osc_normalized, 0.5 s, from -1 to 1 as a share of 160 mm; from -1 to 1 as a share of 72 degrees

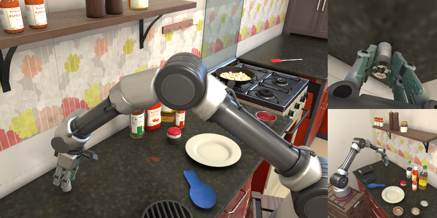R 1008 -155 53, 34 -1 -94, 1 100 -1, 34. Camera 522 514 747, 19 -86 -48, -97 -23 3

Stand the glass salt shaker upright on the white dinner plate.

[-0.035, -0.021, 0.114, 0.003, 0.003, -0.003, 0.55]
